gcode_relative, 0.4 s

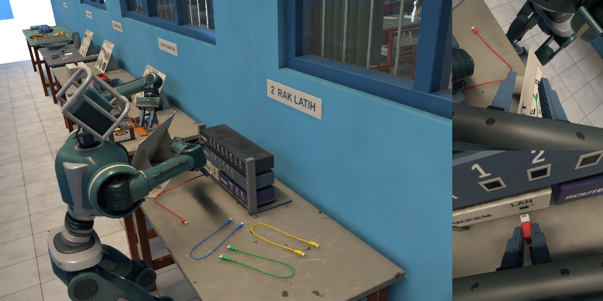R 526 124 848, 58 -3 -81, -5 -100 0, 12. L 320 246 1100, -46 -45 -76, -70 71 1, 34. Base. Camera -209 -1471 1742, 43 81 -41, 87 -50 -7

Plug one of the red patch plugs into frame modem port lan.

T1 G91 G1 X8.7 Y-1.7 Z-1.4 A0.0 B0.0 C0.0 S0.0
